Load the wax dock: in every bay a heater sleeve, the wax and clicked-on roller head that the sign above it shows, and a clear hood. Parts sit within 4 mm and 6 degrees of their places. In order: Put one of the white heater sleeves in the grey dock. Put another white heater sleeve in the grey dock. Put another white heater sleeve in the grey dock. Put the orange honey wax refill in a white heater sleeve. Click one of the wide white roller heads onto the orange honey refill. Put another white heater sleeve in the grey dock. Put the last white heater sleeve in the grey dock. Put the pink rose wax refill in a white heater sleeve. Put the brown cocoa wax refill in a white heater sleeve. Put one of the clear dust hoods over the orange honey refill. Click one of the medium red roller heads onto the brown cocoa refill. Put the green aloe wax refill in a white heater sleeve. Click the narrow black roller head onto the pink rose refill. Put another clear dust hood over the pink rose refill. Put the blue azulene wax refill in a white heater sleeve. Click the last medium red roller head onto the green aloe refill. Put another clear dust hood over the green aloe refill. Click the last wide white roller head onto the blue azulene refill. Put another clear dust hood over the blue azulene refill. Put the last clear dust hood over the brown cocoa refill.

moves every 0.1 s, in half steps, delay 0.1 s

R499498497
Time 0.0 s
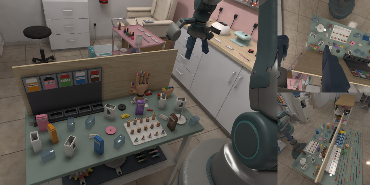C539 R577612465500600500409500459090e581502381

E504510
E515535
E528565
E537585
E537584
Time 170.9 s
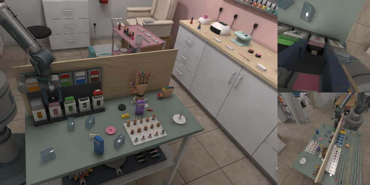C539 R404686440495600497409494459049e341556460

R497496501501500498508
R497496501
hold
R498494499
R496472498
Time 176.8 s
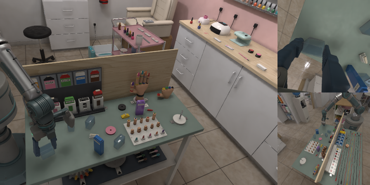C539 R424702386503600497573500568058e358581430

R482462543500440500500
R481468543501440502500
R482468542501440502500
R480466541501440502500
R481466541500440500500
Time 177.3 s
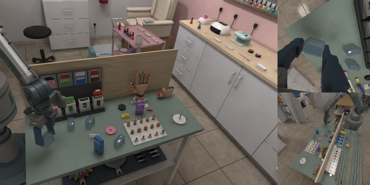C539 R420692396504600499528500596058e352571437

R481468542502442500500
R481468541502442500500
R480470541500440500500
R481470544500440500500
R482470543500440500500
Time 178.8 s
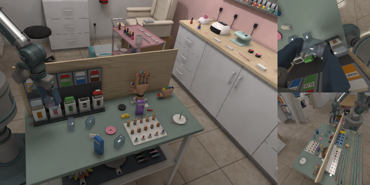C539 R407671429501600503402500522058e333553457

R482472540502440500500
R482476538500442500500
R482486536500448500500
R486506528500462500500
R490520518502476501500
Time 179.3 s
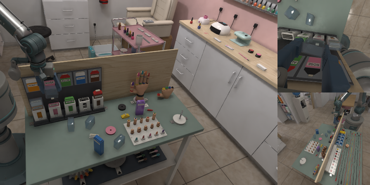C539 R403665439499600503405500469058e327550462

R494518509
R497504503501498498500
hold
hold
R498508495500498500500
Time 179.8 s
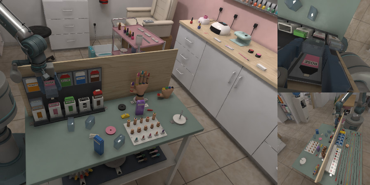C539 R402668442499600503409500459058e328550462

R498518490
R497524492
R496524498498500499500
R497522501
R497520501
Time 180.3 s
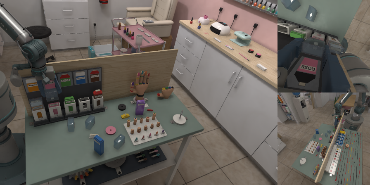C539 R402673440499600503409500458058e331551461

R497512501
hold
hold
R497490501
R497476501
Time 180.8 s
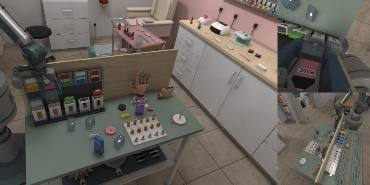C539 R402676441499600503409501458058e332552461

R497462501
R496460500
R496474500
hold
R498496499
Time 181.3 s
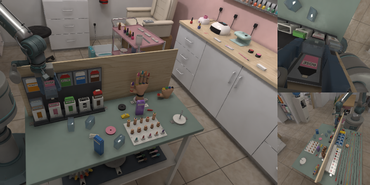C539 R402669441499600503409500458058e328550462

hold
hold
hold
R498506504
R497516505501502498500
R496522505
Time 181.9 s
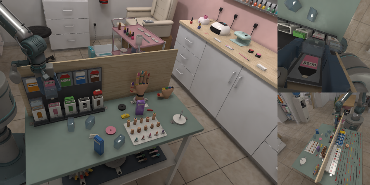C539 R402669441499600503409500458058e329550462

R495524502
R496524500
R497520501
R497510501
R497502501
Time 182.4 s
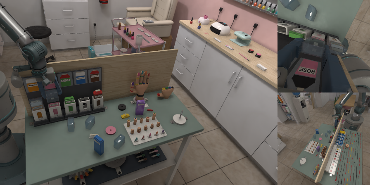C539 R402676441499600503409501459058e332551461

hold
hold
R497512501
R497528501
R497534501
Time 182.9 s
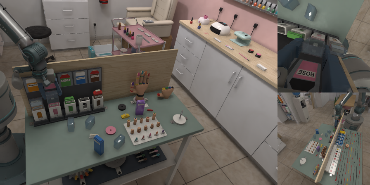C539 R402678441499600503409501459058e333552461

R498526499
R496518500
R497512501
hold
hold
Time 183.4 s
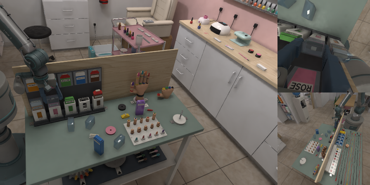C539 R402685441499600503409501459058e337554459

hold
R498498499500500500510
R498498499500500500506
hold
hold
R496482500
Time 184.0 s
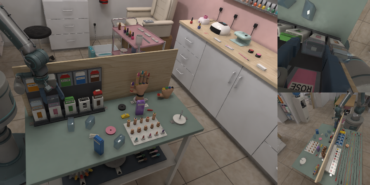C539 R402685441499600503409501459064e337554459

R494456499
R495436498500502500500
R499428493500508500500
R506440485500516500500
R510464476500526500500
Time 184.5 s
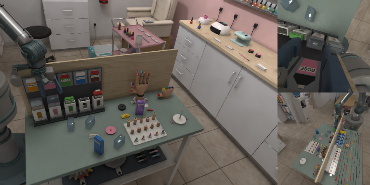C539 R402672440500600503407501463064e331551461

R512482468499532502500
R514484464498536499500
R515484465498538500500
R512486466498538500500
R514488465498536500500
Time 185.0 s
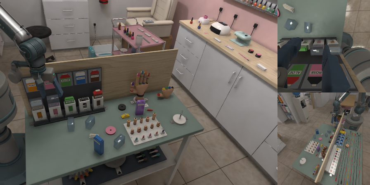C539 R406667431500600502400500492064e331551459

R513488465496536500500
R513490466496536500500
R515492464498538500500
R513494468498536500500
R512496471498532500500
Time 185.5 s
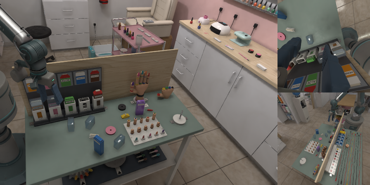C539 R411665422500600501404500526064e334553455

R508506479498524501500
R503524486500514500500
R500528494499506498500
R497514499499502498500
R496500502
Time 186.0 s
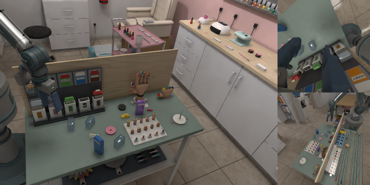C539 R413670418500600500409500541064e338556452

hold
hold
B499498501
B496493505
B492486510
B487478515
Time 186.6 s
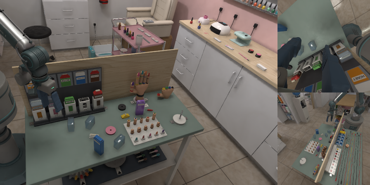C539 R413670418500600500408500540064e338556451

B483471520
B479464525
B475457529
B472451533
B470447536
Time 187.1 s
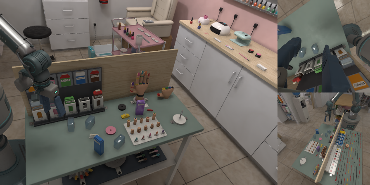C539 R418670409500600500406500533064e341556437

B468443539
B466440541
B465437542
B464436543
B464436543
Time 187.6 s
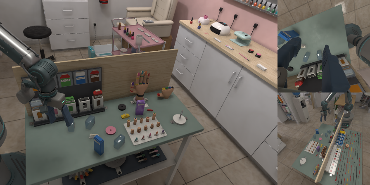C539 R430670394500600500402500519064e350556411

B465437543
B466439541
B468441539
B469445537
B472450534
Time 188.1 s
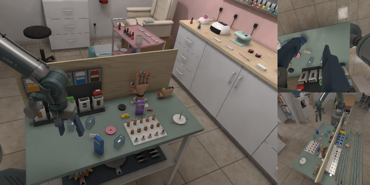C539 R445670380500600500400500504064e363556384

B475456531
B478462526
B481468522
B486475517
B490483512
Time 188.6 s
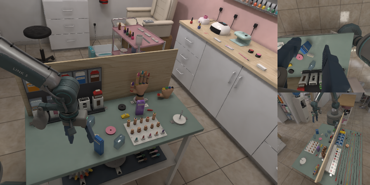C539 R456670372500600500400500494064e374556367

B495491506
hold
hold
hold
hold
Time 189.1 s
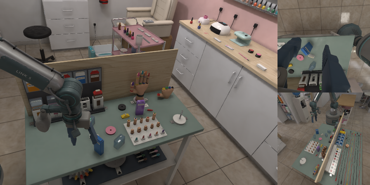C539 R458670370500600500400500491064e376556364

R503496508500508500500
R508494523500518500500
R514500537500526500500
R517510544502534500500
R519516548502536500500
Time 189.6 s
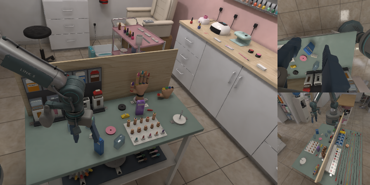C539 R460669375500600500400500503064e378557366

R521518548504538498500
R520516549504538497500
R520516549504538499500
R522518550504536499500
R521522548504536499500
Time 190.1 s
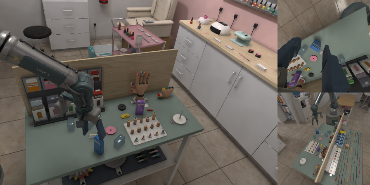C539 R466675388501600502407500536064e385562371

R519522544501534497500
R517522539501530497500
R510530527502520499500
R504534512
R498524501500502500500
